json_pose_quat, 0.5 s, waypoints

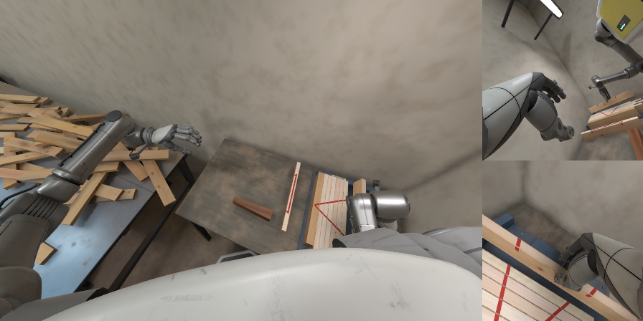R 214 -545 124, 19 13 -97, -50 -84 -21, 14, tips 16 36 134, 24 66 136, 6 65 135, -12 64 131. L 557 100 323, -21 -77 -60, 10 60 -80, 63, tips 12 -11 134, 25 -90 135, 6 -90 136, -11 -90 131. Base. Head -10 54. Camera 126 -13 804, 57 -10 -81, -18 -98 0
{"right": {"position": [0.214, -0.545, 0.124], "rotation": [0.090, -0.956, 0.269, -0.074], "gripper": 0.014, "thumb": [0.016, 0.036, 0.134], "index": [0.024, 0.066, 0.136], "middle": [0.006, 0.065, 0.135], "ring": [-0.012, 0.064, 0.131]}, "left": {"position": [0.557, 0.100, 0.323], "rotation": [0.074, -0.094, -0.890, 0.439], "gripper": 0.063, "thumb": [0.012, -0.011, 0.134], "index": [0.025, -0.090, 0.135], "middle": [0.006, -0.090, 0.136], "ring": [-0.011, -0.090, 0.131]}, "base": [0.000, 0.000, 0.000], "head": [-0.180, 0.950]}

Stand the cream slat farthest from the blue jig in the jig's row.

{"right": {"position": [0.214, -0.545, 0.072], "rotation": [0.158, -0.946, 0.263, -0.109], "gripper": 0.000, "thumb": [0.017, 0.070, 0.119], "index": [0.023, 0.046, 0.127], "middle": [0.006, 0.056, 0.131], "ring": [-0.012, 0.057, 0.128]}, "left": {"gripper": 0.062, "thumb": [0.012, -0.012, 0.133], "middle": [0.007, -0.092, 0.136], "ring": [-0.012, -0.091, 0.131]}}
